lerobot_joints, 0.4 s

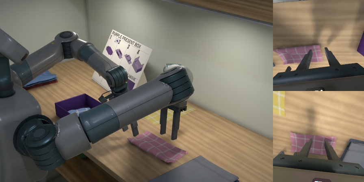R joints 110 20 -118 82 -63 77 50, 654 -117 855, -12 -2 -99, 6 -100 1, 53. L joints 102 19 -100 112 -93 79 -81, 556 12 853, 19 -2 -98, -9 100 -4, 55. Torso joints 564. Base. Camera -381 -1306 1754, 54 73 -41, 79 -61 -3
{"right_j1.pos": 109.6, "right_j2.pos": 19.8, "right_j3.pos": -118.1, "right_j4.pos": 82.0, "right_j5.pos": -63.2, "right_j6.pos": 77.5, "right_j7.pos": 49.5, "right_grip.pos": 42, "left_j1.pos": 102.3, "left_j2.pos": 19.2, "left_j3.pos": -100.2, "left_j4.pos": 112.5, "left_j5.pos": -93.0, "left_j6.pos": 79.4, "left_j7.pos": -81.3, "left_grip.pos": 43, "t1.pos": 564.2, "forward.pos": 0.0, "left.pos": 0.0, "turn_left.pos": 0.0}

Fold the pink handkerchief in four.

{"right_j1.pos": 109.0, "right_j2.pos": 17.6, "right_j3.pos": -117.6, "right_j4.pos": 80.5, "right_j5.pos": -62.9, "right_j6.pos": 77.4, "right_j7.pos": 50.6, "right_grip.pos": 42, "left_j1.pos": 102.2, "left_j2.pos": 18.6, "left_j3.pos": -100.4, "left_j4.pos": 112.2, "left_j5.pos": -93.7, "left_j6.pos": 79.0, "left_j7.pos": -82.5, "left_grip.pos": 43, "t1.pos": 564.9, "forward.pos": 0.0, "left.pos": 0.1, "turn_left.pos": 0.0}
